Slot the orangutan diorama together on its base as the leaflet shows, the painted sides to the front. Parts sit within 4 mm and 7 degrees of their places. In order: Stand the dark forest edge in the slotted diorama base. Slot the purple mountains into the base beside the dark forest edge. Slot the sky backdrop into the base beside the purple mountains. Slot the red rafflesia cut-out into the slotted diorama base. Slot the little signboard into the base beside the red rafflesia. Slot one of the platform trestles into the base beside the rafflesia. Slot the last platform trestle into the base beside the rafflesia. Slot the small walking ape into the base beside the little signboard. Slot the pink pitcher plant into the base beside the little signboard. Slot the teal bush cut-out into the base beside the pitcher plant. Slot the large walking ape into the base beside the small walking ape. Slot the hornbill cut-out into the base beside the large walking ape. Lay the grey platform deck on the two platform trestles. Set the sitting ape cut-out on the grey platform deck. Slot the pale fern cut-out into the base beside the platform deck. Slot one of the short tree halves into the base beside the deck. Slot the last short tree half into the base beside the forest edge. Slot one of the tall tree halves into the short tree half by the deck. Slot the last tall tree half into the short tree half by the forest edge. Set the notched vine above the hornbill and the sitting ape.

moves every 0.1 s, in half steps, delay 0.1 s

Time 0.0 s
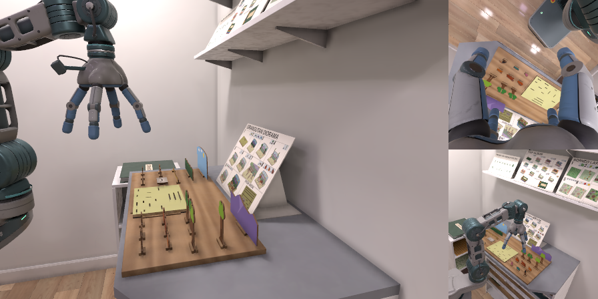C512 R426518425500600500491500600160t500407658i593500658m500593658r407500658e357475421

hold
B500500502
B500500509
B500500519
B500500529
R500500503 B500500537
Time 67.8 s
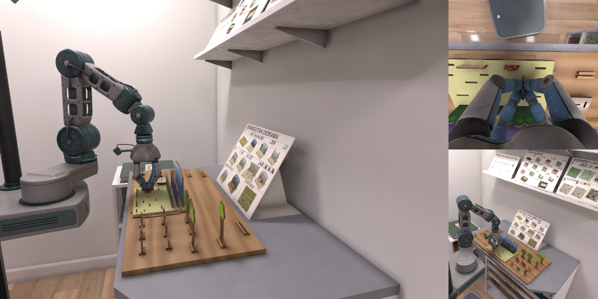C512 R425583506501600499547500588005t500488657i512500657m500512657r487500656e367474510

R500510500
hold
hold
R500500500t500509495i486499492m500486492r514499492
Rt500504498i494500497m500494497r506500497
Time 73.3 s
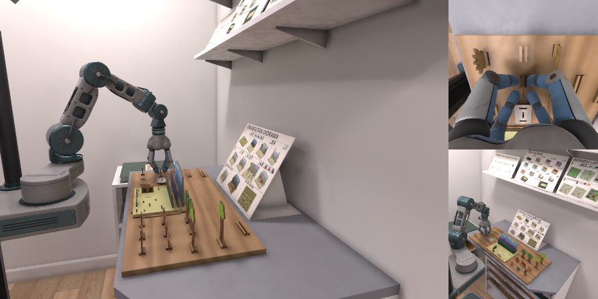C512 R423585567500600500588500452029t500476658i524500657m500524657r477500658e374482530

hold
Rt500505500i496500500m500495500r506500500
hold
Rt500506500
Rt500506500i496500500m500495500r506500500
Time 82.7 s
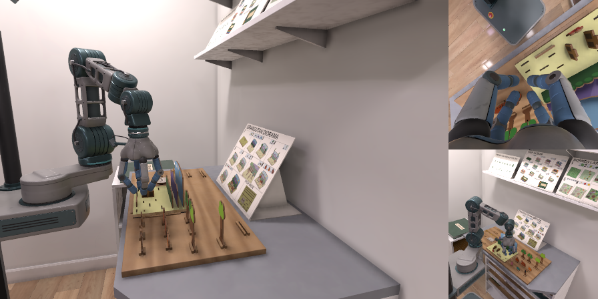C512 R434570460501600501591499541028t500477658i524500657m500524657r477500658e382475500

R528500436497536500500
R531502435497538500500
R532502437500538500500e541518456
R535504437500538500500
R535506440500536500500
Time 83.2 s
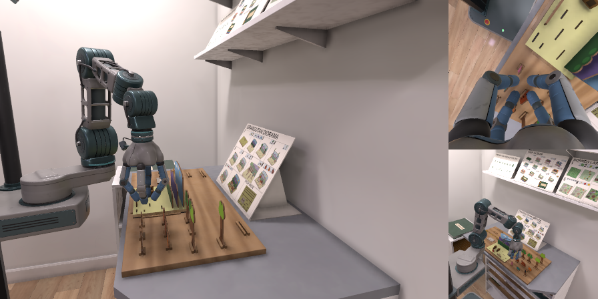C512 R442570443500600500600500508028t500477658i524500657m500524657r477500658e394476489

R539508438499536499500
R542510438499538499500
R545512441500538500500
R546518442500536500500
R547524445499534499500e544532454
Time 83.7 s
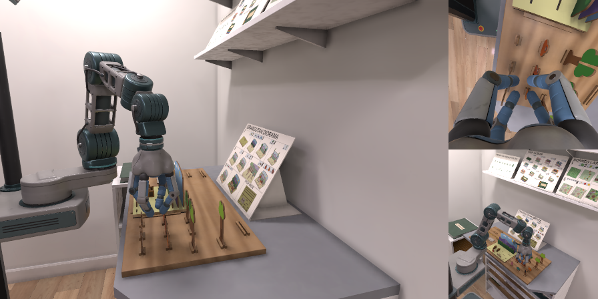C512 R452572427499600500597501474028t500477658i524500657m500524657r477500658e406481475

R541526454499530499500e540530458
R530528471500520497500
R519528480500512497500
R508516491499506499500
hold
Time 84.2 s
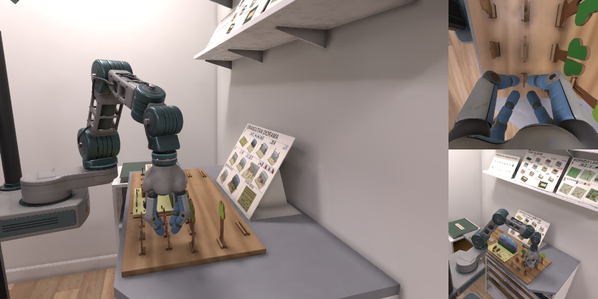C512 R462579416500600501588500452028t500477658i524500657m500524657r477500658e416487465

hold
hold
R500512500
R500524500500498500500
R500528500
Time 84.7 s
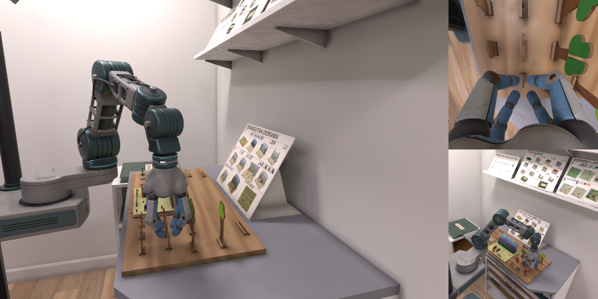C512 R462581416500600500588500452028t500477658i524500657m500524657r477500658e416488464

R500526503
R500516503
hold
hold
Rt500506500i495500500m500495500r506500500
hold
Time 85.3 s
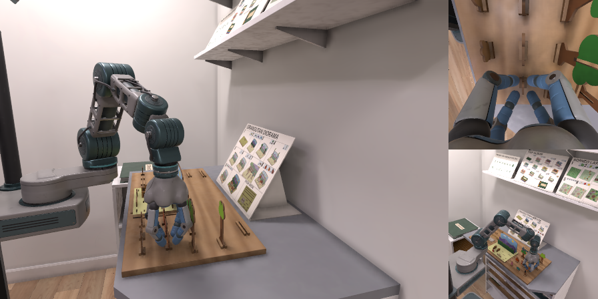C512 R462586417500600500588500452028t500477658i524500657m500524657r477500658e417489463

Ri495500500m500495500r506500500
Rt500506500i495500500m500495500r506500500
Rt500506500i495500500m500495500r506500500
Rt500506500i495500500m500495500r506500500
Rt500506500i495500500m500495500r506500500
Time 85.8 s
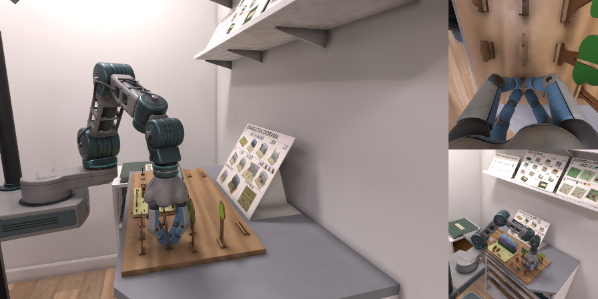C512 R462586417500600500588500452012t500485658i517500658m500517658r485500658e417489463

Rt500503498i496500498m500496498r505500497
Rt500507495i489500494m500489494r511500493
Rt500511492i483500489m500483489r517500488
Rt500512493i482500489m500482489r518500489
Rt500511494i484500490m500484490r517500490
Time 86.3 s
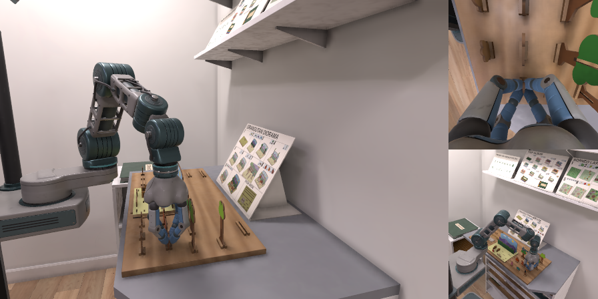C512 R462586417500600500588500452006t500488657i514500657m500514657r488500657e417489463

Ri484500491m500484491
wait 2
R500484500
R497466503
R489446520
R479436543
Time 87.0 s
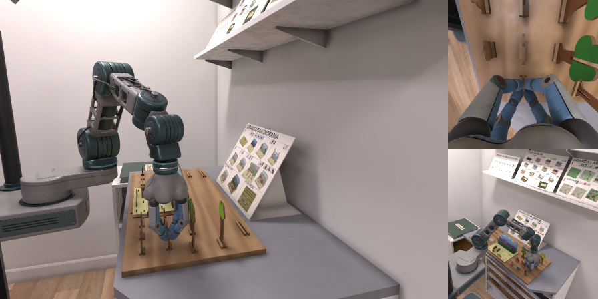C512 R462583417500600500588500452005t500489656i513500656m500513656r489500657e416488464

R467442570
R457456589
R455472597
R452482600
R450490602
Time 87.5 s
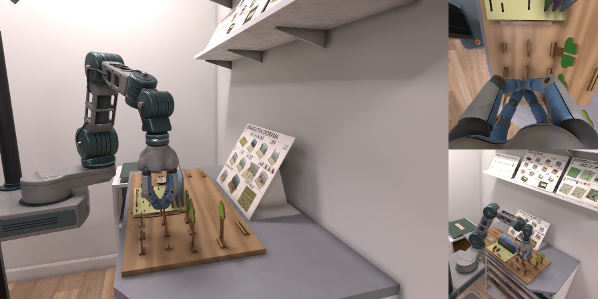C512 R454570432501600499588499453005t500489656i513500656m500513656r489500657e403480481

R450496602
R450504602
R450510602
R450516602
R453522599
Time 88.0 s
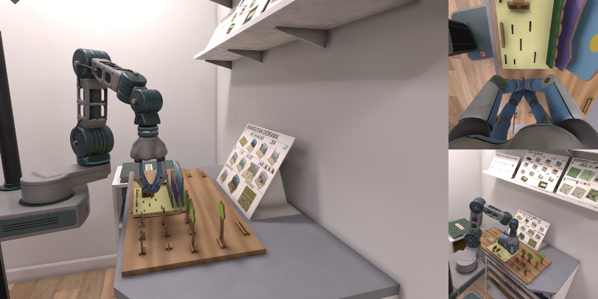C512 R440570462501600499588499452005t500489656i513500656m500513656r489500657e385475499

R459530590501502501500
R463538577
R475538553
R488532527
R497520509
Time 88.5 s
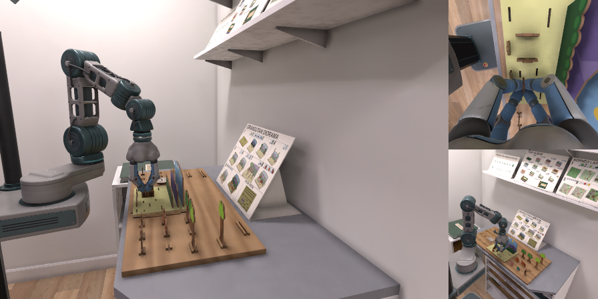C512 R429578483500600499587500452005t500489656i513500656m500513656r489500657e373475507

hold
hold
hold
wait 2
R497500500
R493504499501498499500
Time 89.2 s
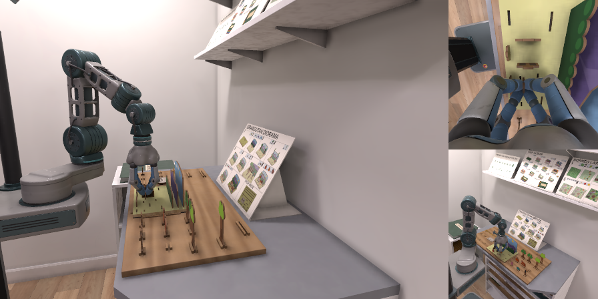C512 R429580484500600500588500452005t500489656i513500656m500513656r489500657e373475507

R490506499
R490506499501500496500
R493508502
R497510500
R500512500
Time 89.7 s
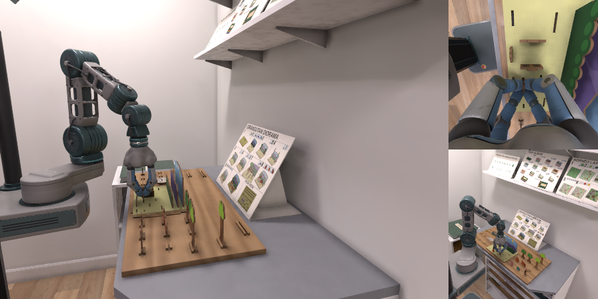C512 R427582484502600501588498452005t500489656i513500656m500513656r489500657e372475508

R500512500
R500510500
R500510500
R500510500
hold
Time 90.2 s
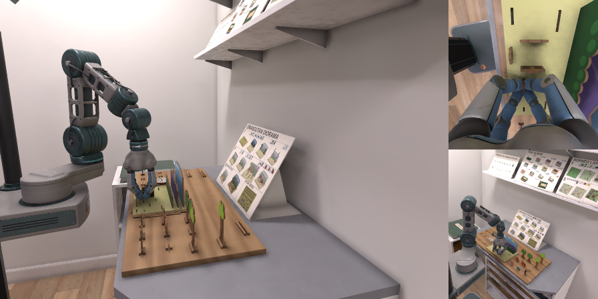C512 R427585484502600501588499452005t500489656i513500656m500513656r489500657e374475507

hold
hold
R503500500t500507497i488500494m500488494r511500494
R504500501t500502499i497500498m500497498r503500498
Rt500499500i501500500m500501500r499500500
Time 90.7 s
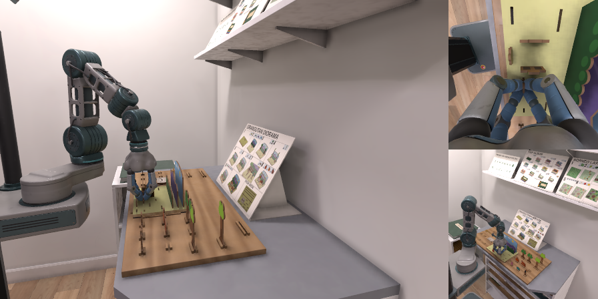C512 R427585484502600501588499452005t500489657i513500656m500513656r489500657e374475506

Rt500497500i503500500m500503500r497500500
Rt500494500i505500500m500505500r494500500
Rt500492500i506500500m500506500r493500500
Rt500493500i506500500m500506500r492500500
Rt500497500i502500500m500502500r496500500
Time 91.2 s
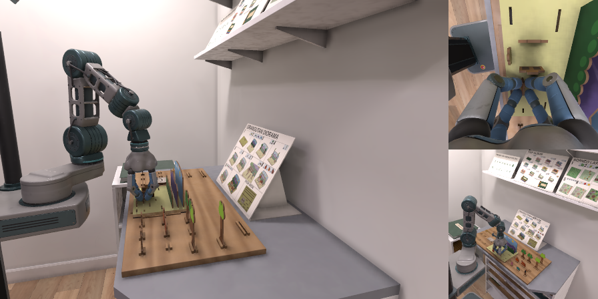C512 R427585485502600501588499452016t500483657i518500657m500518657r483500657e374475506

Rm500500501r498500501
R500498500i499500501
R500486500r498500502
R500472497500498500500
R504456482500490500500t500500501
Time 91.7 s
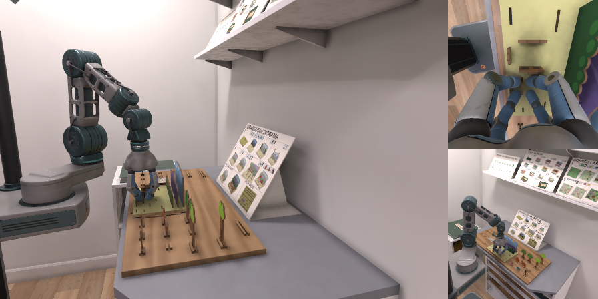C512 R427584485502600501588499452022t500480657i521500658m500520658r480500657e374475507

R509446464499480501500t500497501i503500500m500503500r497500500
R514450447499470501500
R514462439499466501500r498500499
R515476435500464503500
R517484433500462503500
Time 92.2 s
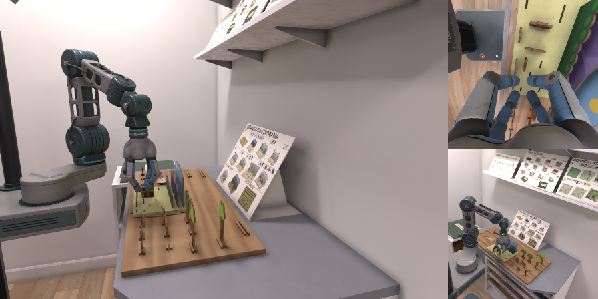C512 R430572475502600500596499470027t500477658i523500658m500523658r477500658e373475507

R517492433500462500500
R515496435499462499500
R515502435497464500500
R517510436499464501500
R515520440499464501500
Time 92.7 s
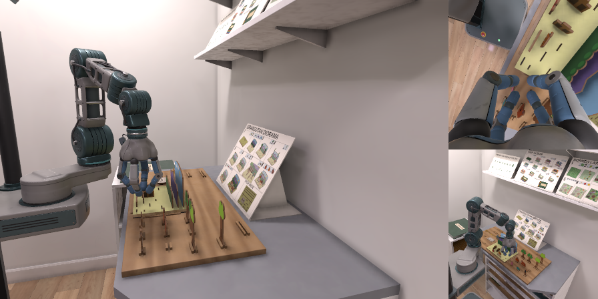C512 R434570457501600501600499504027t500477658i523500658m500523658r477500657e384475499

R513530446499468499500e533514459
R507534463499478499500
R502534480499488499500
R503522491
hold
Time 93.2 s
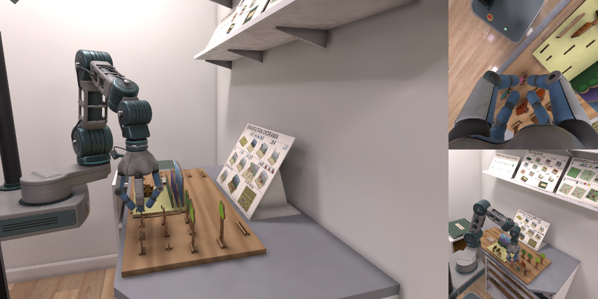C512 R437578446500600501596500528027t500477658i523500658m500523658r477500657e392478490

hold
hold
R500512500
R500526500
R499532501
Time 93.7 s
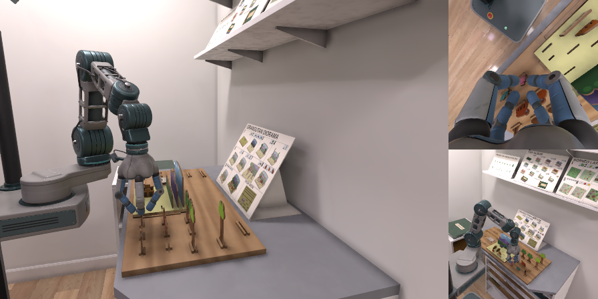C512 R437579445500600500596499528027t500477658i523500658m500523658r477500657e393478489

R500530500
R499518501
hold
hold
Rt500506500i494500500m500494500r505500501
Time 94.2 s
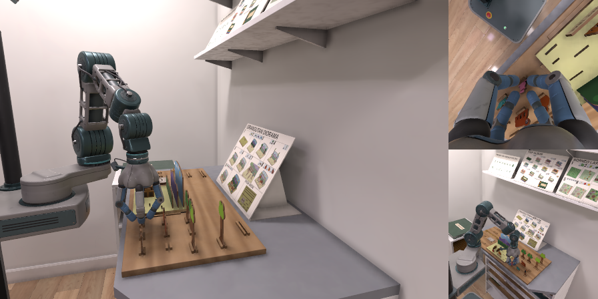C512 R437585446500600500596500528027t500477658i523500658m500523658r477500657e395479487

Rr505500501
Rt500506500r505500500
Rt500506500i494500500m500494500r506500500
Rt500506500i494500500m500494500r506500500
Rt500506499i499500499m500494499r501500499
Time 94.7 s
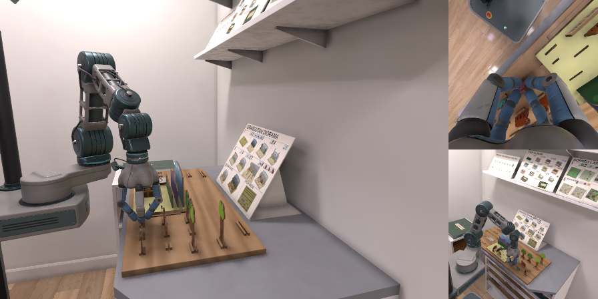C512 R437585446500600500596500528015t500483658i518500658m500517658r481500658e394479487

Rt500506500m500494500
Rt500506499m500494499r501500498
Rt500505500i499500499m500495500
Rt500502498i495500498m500496498r506500498
Rt500506496i488500495m500489493r512500495
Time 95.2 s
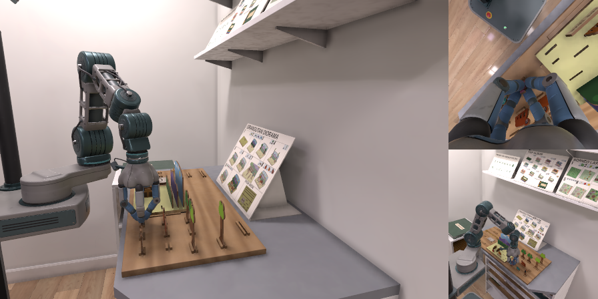C512 R437585446500600500596500528001t500491658i518500658m500511658r481500658e394479487

Rt500508494i485500493m500485490r515500493
Rm500486491
hold
hold
R500488500i486500493m500486492r514500493
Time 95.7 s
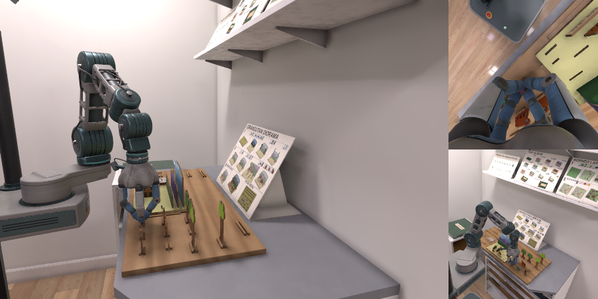C512 R437585446500600500596500528000t500492657i516500657m500510657r483500657e394479487

R501472501t500508496r515500493
R500454511i485500492m500485491r515500492
R498446526t500509495
R496454551i484500492m500484491r516500492
R492474572t500511494i482500491m500482489r518500491
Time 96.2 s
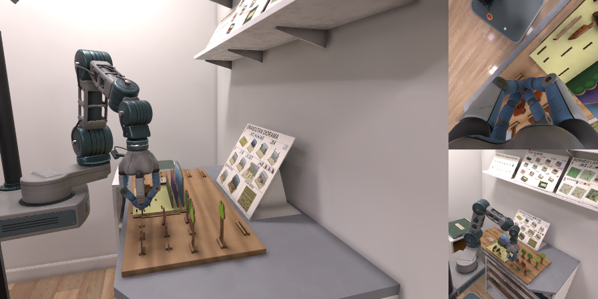C512 R436575449501600500596499528000t500492657i516500657m500510657r483500657e390477492

R491500577
R493520568
R497530544t500510494i482500490
R498528523
R499518507
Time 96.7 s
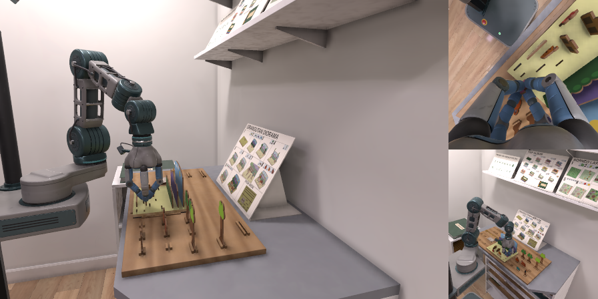C512 R435578465500600500596500528000t500492657i516500657m500510657r483500657e383476500

hold
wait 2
R497500500499500501500
R493504499
R491506497497500500500
R491506497
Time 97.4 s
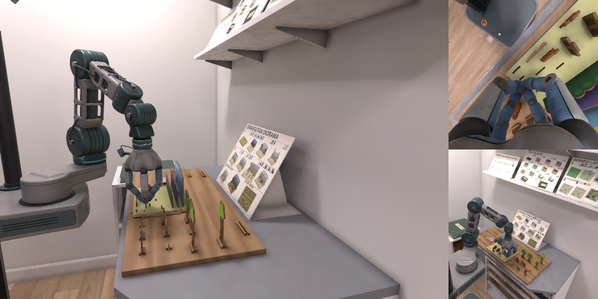C512 R434580466500600499596500528000t500492657i516500657m500510657r483500657e383476500

R496508499497500500500
R500510500
R501512501
R499512501
R500512500
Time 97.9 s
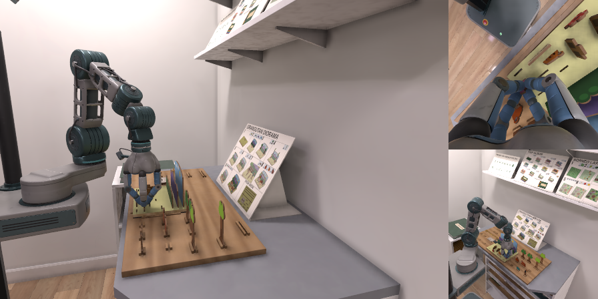C512 R433582465500600498596501528000t500492657i516500657m500510657r483500657e384476500

R500510500
R500506500
hold
hold
Rt500507496i486500493m499486492r514501493
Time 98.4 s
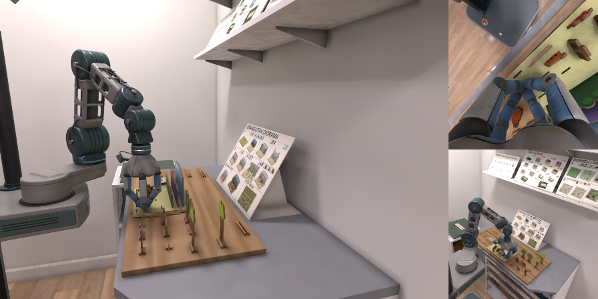C512 R433584466500600498596501528000t500492657i516500657m500510657r483500657e385476499

Rt500502499i495500498m500495498r505500498
Rt500499500i501500500m500501500r499500500
Rt500497500i503500500m500503500r497500500
Rt500495500i505500500m500505500r495500500
Rt500487499i509500499m500511499r491500499
Rt500490500i507500500r493500500
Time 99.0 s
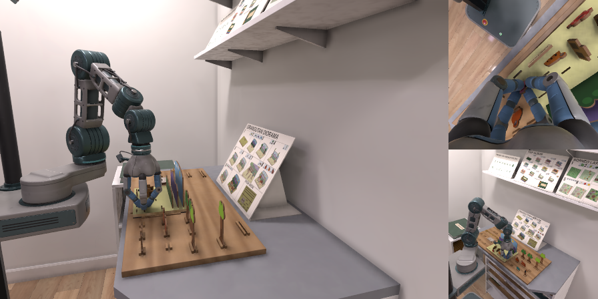C512 R433584466500600498596501528007t500488657i520500657m500513658r479500658e385476499

Ri501500500m500507500r499500500
Rt500498501r503500500
Ri497500500r504500500
hold
hold
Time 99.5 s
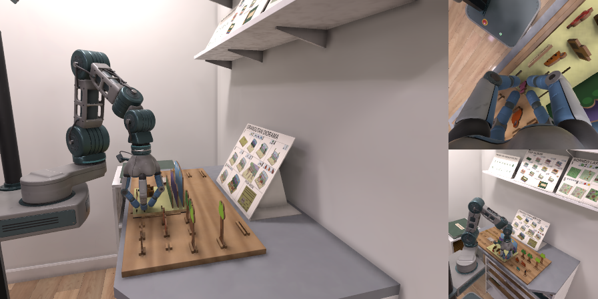C512 R433584466500600498596501528024t500478657i522500657m500522657r478500657e385476499

hold
R500486500
R501470496500502500500
R504454482500512500500
R506448464500522500500t500498500i502500500m500502500r498500500
R513456449503530500500
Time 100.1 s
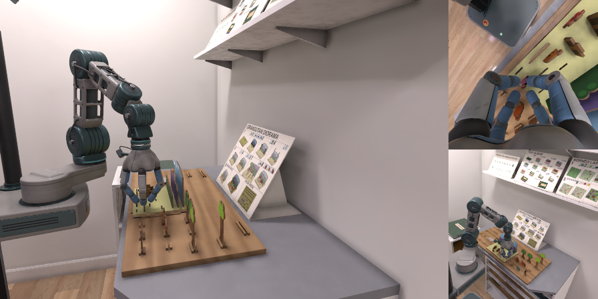C512 R433579464500600497597501525024t500478657i522500657m500522657r478500657e383476500

R515470440503534500500
R515484437501536501500
R515492437500538500500
R515498437501538499500
R514502436501538499500
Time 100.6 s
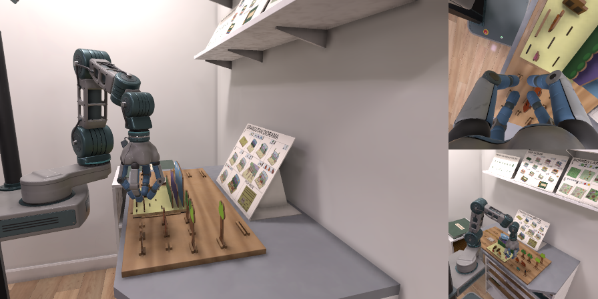C512 R437571449499600499600501494028t500477657i524500657m500524657r476500657e389476494

R514510436500536500500
R514518439500536500500
R514528442499534499500
R513536449499530499500
R508536466500522500500
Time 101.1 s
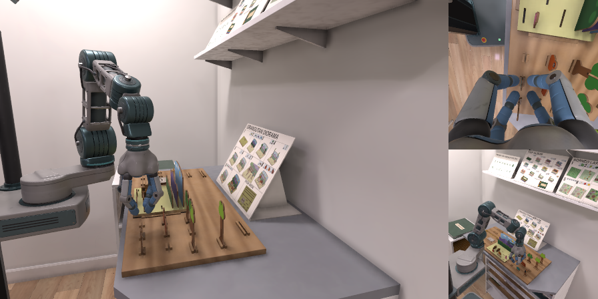C512 R441575433499600500592501462028t500477657i524500657m500524657r476500657e398478482

R502534483501512499500
R500520494
hold
R500500500
hold
